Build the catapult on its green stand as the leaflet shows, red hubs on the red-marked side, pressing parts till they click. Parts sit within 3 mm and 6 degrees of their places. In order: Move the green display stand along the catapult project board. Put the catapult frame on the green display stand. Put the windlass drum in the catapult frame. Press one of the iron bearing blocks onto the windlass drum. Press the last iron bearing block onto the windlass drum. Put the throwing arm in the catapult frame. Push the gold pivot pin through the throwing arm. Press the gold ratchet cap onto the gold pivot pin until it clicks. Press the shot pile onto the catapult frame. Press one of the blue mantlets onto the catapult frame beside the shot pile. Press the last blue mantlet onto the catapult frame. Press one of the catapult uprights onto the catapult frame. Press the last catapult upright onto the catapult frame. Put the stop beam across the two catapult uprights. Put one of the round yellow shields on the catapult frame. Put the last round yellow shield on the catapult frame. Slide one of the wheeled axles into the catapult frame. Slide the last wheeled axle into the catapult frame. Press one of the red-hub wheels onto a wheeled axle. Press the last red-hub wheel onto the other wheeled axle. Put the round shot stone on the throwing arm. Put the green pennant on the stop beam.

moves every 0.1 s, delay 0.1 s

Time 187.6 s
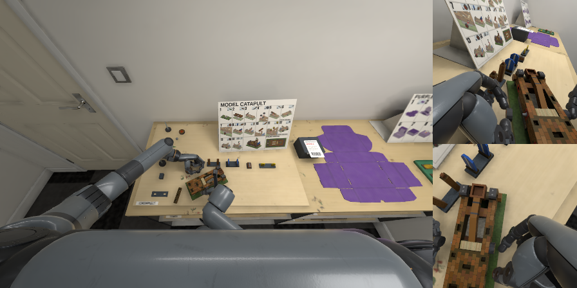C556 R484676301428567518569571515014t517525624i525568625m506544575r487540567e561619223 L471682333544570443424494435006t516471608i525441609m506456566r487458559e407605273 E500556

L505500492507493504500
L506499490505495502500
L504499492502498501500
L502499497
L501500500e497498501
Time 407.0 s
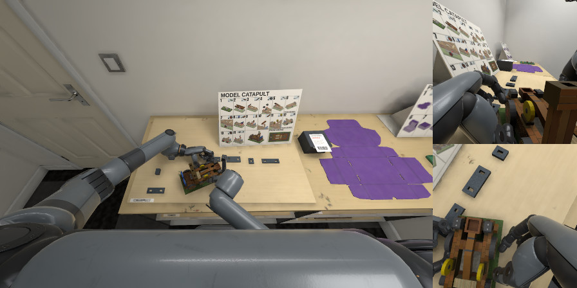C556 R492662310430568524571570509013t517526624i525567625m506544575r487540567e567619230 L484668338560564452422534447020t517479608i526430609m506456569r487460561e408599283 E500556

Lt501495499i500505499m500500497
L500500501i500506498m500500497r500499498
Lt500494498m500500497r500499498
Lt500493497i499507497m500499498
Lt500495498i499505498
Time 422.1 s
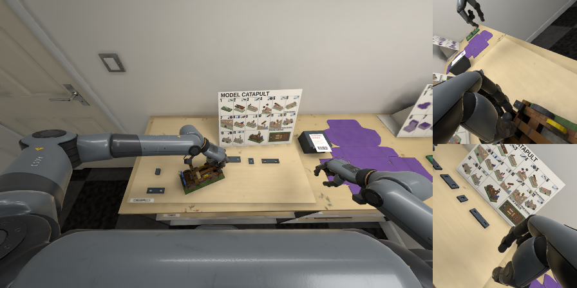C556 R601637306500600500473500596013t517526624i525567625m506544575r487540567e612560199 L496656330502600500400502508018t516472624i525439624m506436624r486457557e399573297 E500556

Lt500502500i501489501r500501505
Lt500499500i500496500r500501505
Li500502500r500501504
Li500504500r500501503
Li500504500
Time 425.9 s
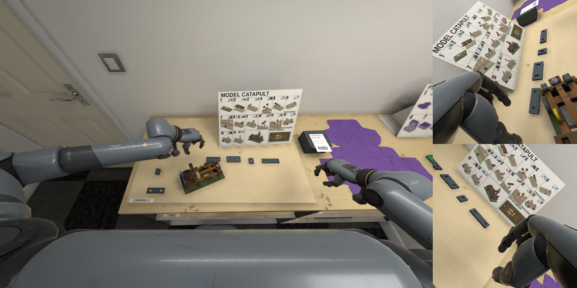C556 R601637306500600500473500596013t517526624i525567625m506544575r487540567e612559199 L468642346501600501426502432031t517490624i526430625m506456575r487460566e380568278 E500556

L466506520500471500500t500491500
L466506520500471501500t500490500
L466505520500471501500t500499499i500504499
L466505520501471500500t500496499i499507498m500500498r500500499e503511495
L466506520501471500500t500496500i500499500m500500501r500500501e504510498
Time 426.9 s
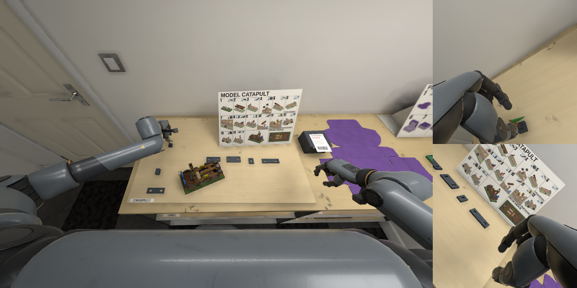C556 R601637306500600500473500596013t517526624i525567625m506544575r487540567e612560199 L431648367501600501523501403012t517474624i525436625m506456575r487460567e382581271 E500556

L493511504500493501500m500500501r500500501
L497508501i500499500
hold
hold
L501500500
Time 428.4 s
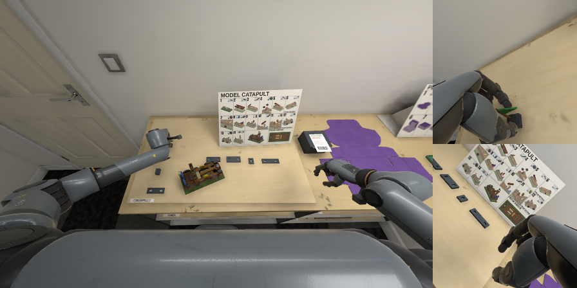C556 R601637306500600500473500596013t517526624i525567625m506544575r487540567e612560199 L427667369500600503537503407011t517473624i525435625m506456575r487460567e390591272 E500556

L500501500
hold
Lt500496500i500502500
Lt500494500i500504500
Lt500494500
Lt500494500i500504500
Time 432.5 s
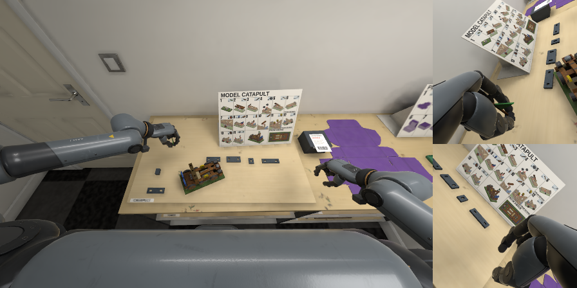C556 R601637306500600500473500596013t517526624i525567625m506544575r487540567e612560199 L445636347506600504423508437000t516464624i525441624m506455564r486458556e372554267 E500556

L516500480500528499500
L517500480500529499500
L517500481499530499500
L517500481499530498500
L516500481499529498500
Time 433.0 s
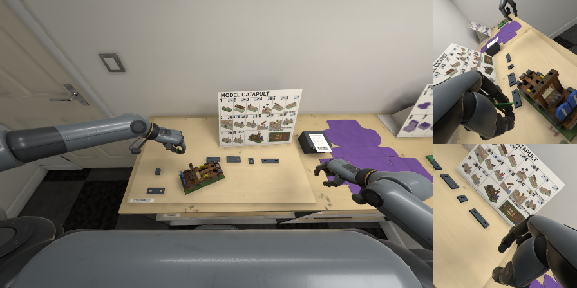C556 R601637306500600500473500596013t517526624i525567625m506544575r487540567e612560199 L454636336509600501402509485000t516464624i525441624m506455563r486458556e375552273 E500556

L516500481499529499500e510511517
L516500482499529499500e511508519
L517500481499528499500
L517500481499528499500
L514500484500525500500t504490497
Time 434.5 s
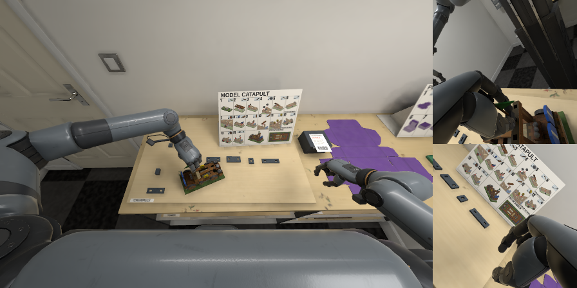C556 R601637306500600500473500596013t517526624i525567625m506544575r487540567e612560199 L469639319508599491427512568000t517465624i525441624m506456567r487459560e387565290 E500556

L501499500501507502500
L502500500501505501500
hold
hold
hold
L499500500501501501500
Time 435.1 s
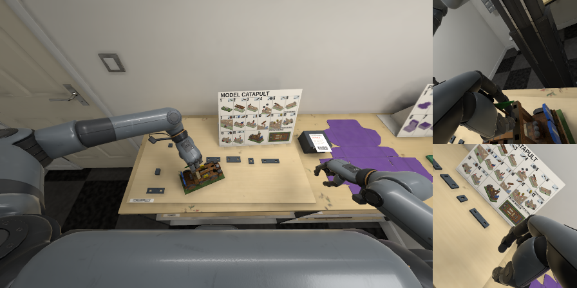C556 R601637306500600500473500596013t517526624i525567625m506544575r487540567e612560199 L470639319506599491432511572000t517465624i525441624m506456567r487459560e389565291 E500556

L500501500502501501500
L500502499502501501500
L500504500
L500505500
L500505500
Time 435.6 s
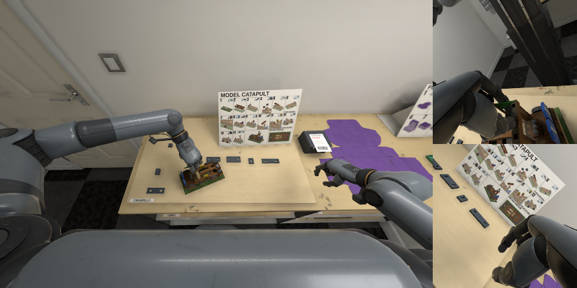C556 R601637306500600500473500596013t517526624i525567625m506544575r487540567e612560199 L469640319505600493433508574000t517465624i525441624m506456567r487459560e389565291 E500556

L500505500
L500505499
L500504499
Lt500494498i499506498
Lt500493498i499507498r500500499
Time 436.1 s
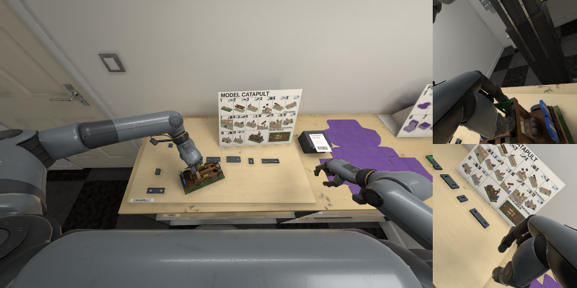C556 R601637306500600500473500596013t517526624i525567625m506544575r487540567e612560200 L470642319504600494433508574000t518464624i525441624m506456567r487459560e390566292 E500556

Lt500492498i499508498m500499499r500499498
L500503499t501491498i499510497m500499498
L500500499t501490497i499511496r500499498
L500496500500500499500i499510496m500500498e498495500
L500493501t502491497i499508497
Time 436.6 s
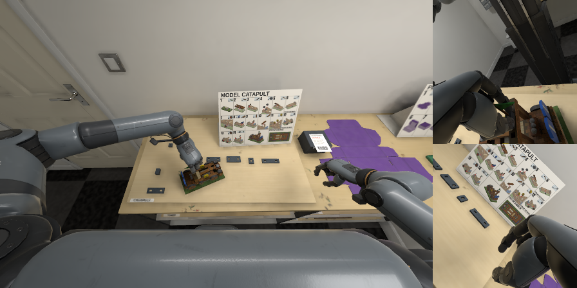C556 R601637306500600500473500596013t517526624i525567625m506544575r487540567e612560200 L470642319504600494433508574000t516464624i525442624m506455565r487458558e389566292 E500556

L500491500t503494499i500505499
Lt503495499i500504499m500500501r500500501
L499498500m500500502r500501502
Lm500500503
Lt501495498r500501502
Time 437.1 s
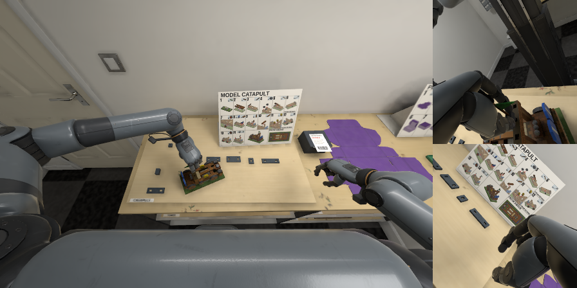C556 R601637306500600500473500596013t517526624i525567625m506544575r487540567e612559199 L470639319505600494433508574000t517465624i525441625m506455565r487458558e389564292 E500556

L500500500500499500500
L501501499
L501502498500498501500
L500503499
L499504501
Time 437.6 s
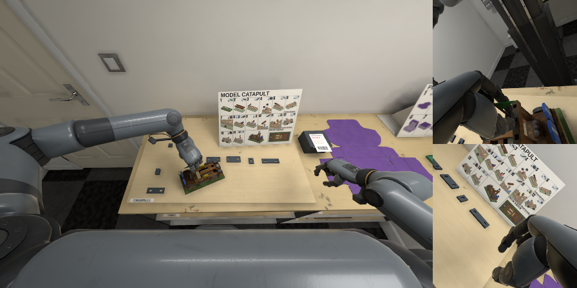C556 R601637306500600500473500596013t517526624i525567625m506544575r487540567e612559199 L470639319505600494431508572000t517465623i525441625m506455567r487459560e389564291 E500556

L500503501
L500502500
L500503500
L500503500
L500504500
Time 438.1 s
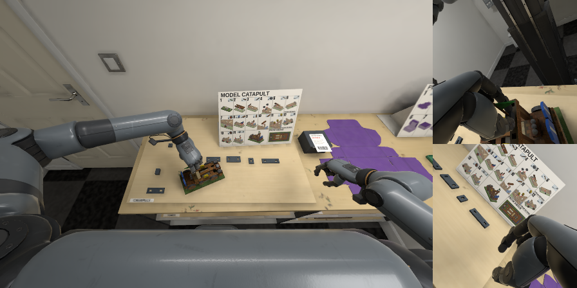C556 R601637306500600500473500596013t517526624i525567625m506544575r487540567e612559199 L470641319504600494431508572000t517465623i525441625m506455567r487459560e389565291 E500556

L500505500
hold
Lt501494499i500506498
Lt501493499i499507498m500500499r500500499
Lt501492498i499508497m500500498r500499498
Lt501491497i499510496
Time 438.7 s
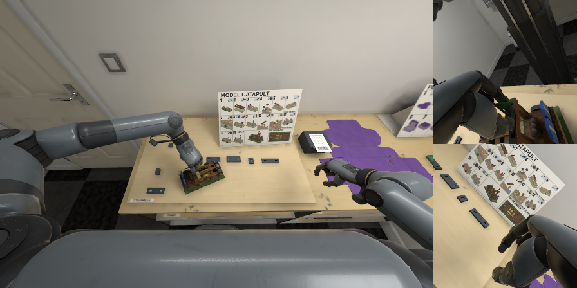C556 R601637306500600500473500596013t517526624i525567625m506544575r487540567e612560200 L470642319504600494431507572000t517464624i525441625m506455567r487459560e389565292 E500556

L500502499t501490497i499511496m500500498r500499498
L500500500t501493498i499508497
Lt501497499i500502499m500500501r500500501
L500500500t501500500i500499500m500500501
Lt501501500i500498500
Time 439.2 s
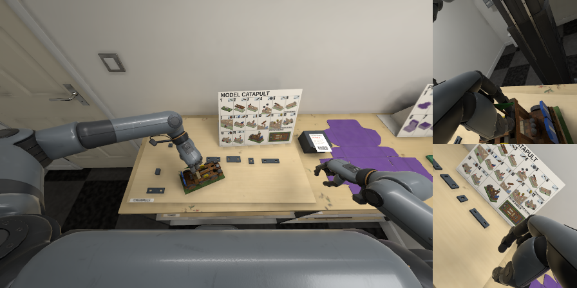C556 R601637306500600500473500596013t517526624i525567625m506544575r487540567e612559199 L470642319504600494431507572000t516464623i525442624m506455565r486457557e389565291 E500556

Lt501502500i500498500
L500500500t500503500i500498500
Lt500508500i500495500m500500502r500501501
Lt500509500m500501505r500502504
Lt500509500m500500506r500502506
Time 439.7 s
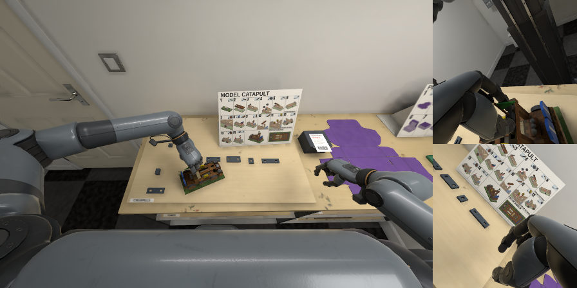C556 R601637306500600500473500596013t517526624i525567625m506544575r487540567e612559199 L470642319504600494431508572005t517468623i525437625m506455566r487458559e389565291 E500556

Lm500500506r500501505
Lm500500504r500500504
Lm500500503
Lt501501500
Lm500500501r500500501
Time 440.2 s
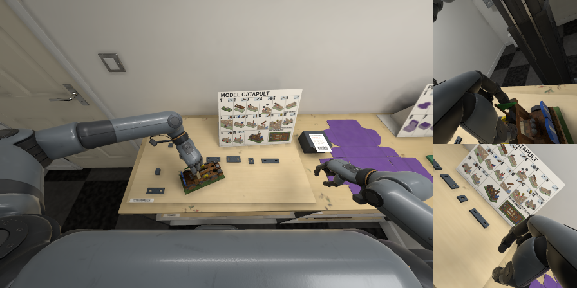C556 R601637306500600500473500596013t517526624i525567625m506544575r487540567e612559199 L470642319504600494431507572014t517476623i525434625m506456574r487460566e389565291 E500556

Lt500500501
Lt500499500
L500500500
L500498500t500498500
L500494500
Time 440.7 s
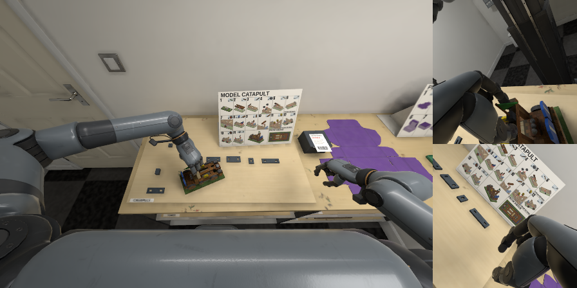C556 R601637306500600500473500596013t517526624i525567625m506544575r487540567e612559199 L470642319504600494431507572014t517475623i525434625m506456575r487460567e389565291 E500556

L500492500
L500492499
L500495499t500499500
L500498500
hold
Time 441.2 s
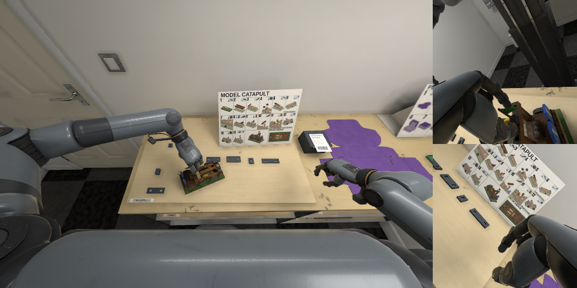C556 R601637306500600500473500596013t517526624i525567625m506544575r487540567e612559199 L470639319504600494431507572012t517474624i525434625m506456575r487460567e388564291 E500556

hold
L500489500t499503500i500497500
L498478501500499500500t499504500i500496500
L487474505500493500500
L474478509500486501500t500502500e480477481
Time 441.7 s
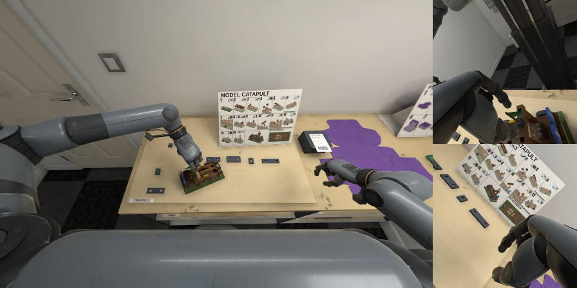C556 R601637306500600500473500596013t517526624i525567625m506544575r487540567e612559199 L469632319505600494430507571016t517476624i525431625m506456575r487460567e387562290 E500556

L461491513500480501500e477479473
L452506517501475501500e478482469
L449513518501473501500
L449514518501473501500
L450513517501473502500
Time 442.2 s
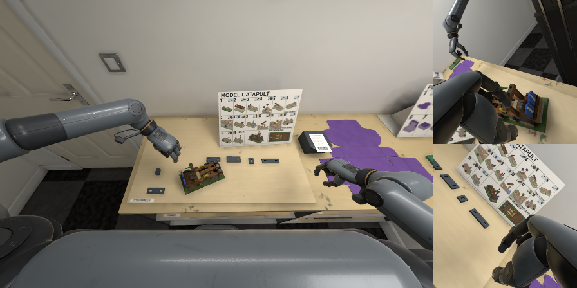C556 R601637306500600500473500596013t517526624i525567625m506544575r487540567e613560199 L445632327505600497406505534017t517477624i526430625m506456575r487460567e376551276 E500556

L449511514500474502500
L447507508500474502500
L446504503500474502500
L446502500500475502500
L447501498500477502500
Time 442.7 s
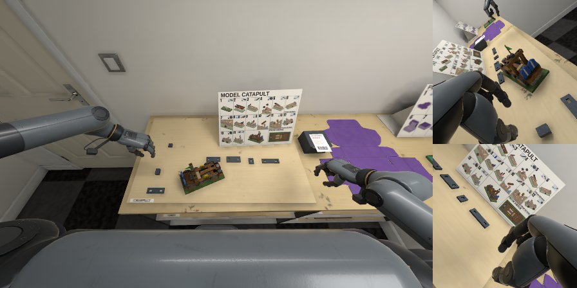C556 R601637306500600500473500596013t517526624i525567625m506544575r487540567e612559199 L416636332502600499401502485017t517477624i526430625m506456575r487460567e371544261 E500556

L453500498500479502500
L463500499500483501500
L479501500500491501500
L494501500500497500500
L500500500
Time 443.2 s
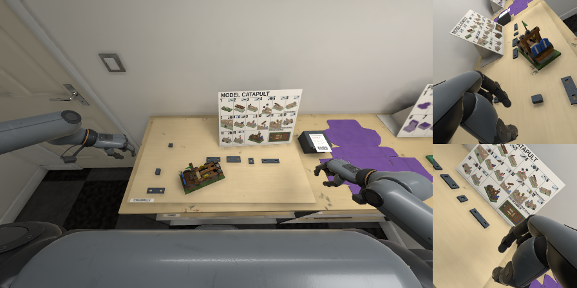C556 R601637306500600500473500596013t517526624i525567625m506544575r487540567e612560200 L397636331500600500410500457017t517477624i526430625m506456575r487460567e370537253 E500556

hold
hold
hold
hold
hold
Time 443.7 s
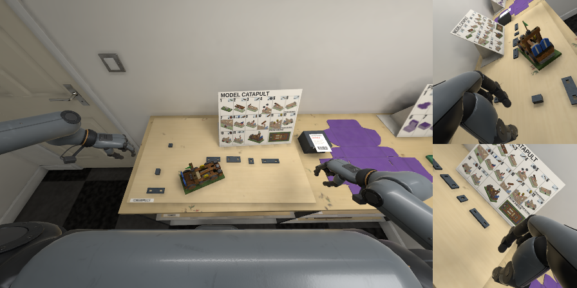C556 R601637306500600500473500596013t517526624i525567625m506544575r487540567e612560199 L397636331500600500410500456017t517477624i526430625m506456575r487460567e370537253 E500556

hold
hold
hold
hold
hold
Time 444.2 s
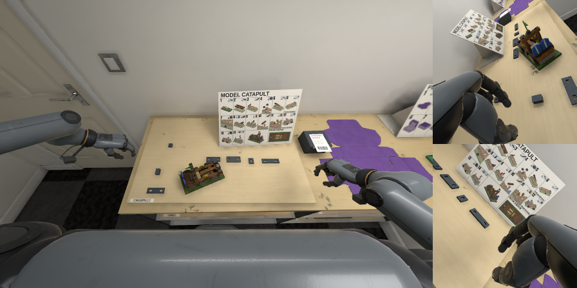C556 R601637306500600500473500596013t517526624i525567625m506544575r487540567e612560199 L397636331500600500410500456017t517477624i526430625m506456575r487460567e370537253 E500556

done
